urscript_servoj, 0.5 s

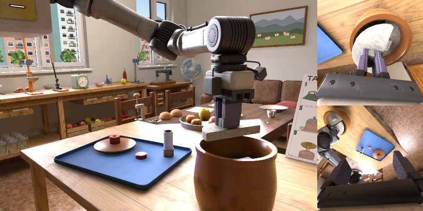R joints 96 11 -74 98 -81 99 -53, 444 59 534, -2 12 -99, -61 -79 -9, 94. L joints 52 35 -57 75 59 -90 -84, 599 282 197, 0 0 -100, 91 -42 0, 14. Torso joints 551. Camera 843 -169 324, -69 70 -18, 71 70 -3
servoj([1.6676, 0.1848, -1.2975, 1.7057, -1.4129, 1.7200, -0.9282]) # right
rq_move(0) # right
servoj([0.9151, 0.6079, -0.9976, 1.3033, 1.0267, -1.5689, -1.4602]) # left
rq_move(218) # left
set_torso([0.551])

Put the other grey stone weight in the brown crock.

servoj([0.8725, 0.5679, -1.0152, 1.2006, 0.9922, -1.4759, -1.5061]) # left
rq_move(255) # left
